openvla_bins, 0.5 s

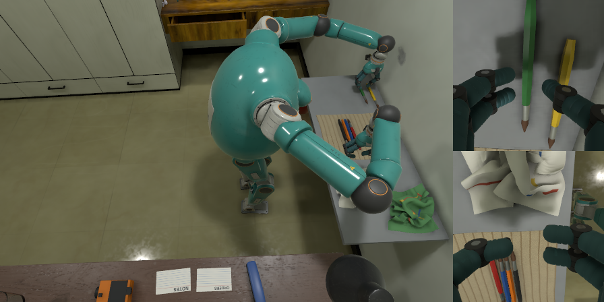R 512 15 1000, 3 53 85, -100 3 2, 26, tips 0 -23 129, 12 21 131, -12 21 130. L 709 -340 1314, 5 55 84, 100 -7 -1, 26, tips 0 22 145, 12 -21 147, -12 -21 146. Base. Camera 1840, -5 -53 -85

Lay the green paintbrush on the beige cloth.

128 128 128 128 128 128 54 128 128 128 128 128 128 128 128 128 128 138 143 130 131 130 54 128 128 128 128 128 128 128 128 128 128 128 128
